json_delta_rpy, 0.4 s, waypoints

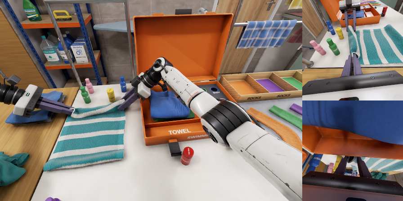R 626 87 825, 1 70 -71, -100 4 3, 37. L 601 307 830, 12 -78 -61, -99 -15 -1, 6. Base. Head -5 42. Camera 153 -7 1268, 74 -7 -67, -9 -100 0

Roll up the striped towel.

{"right": {"position": {"x": -2.2, "y": -1.8, "z": 2.0}, "rotation": {"roll": -0.1, "pitch": -1.0, "yaw": 1.2}, "grip": 0.23}, "left": {"position": {"x": 0.6, "y": 0.8, "z": -0.4}, "rotation": {"roll": 0.0, "pitch": -0.1, "yaw": 0.0}}}
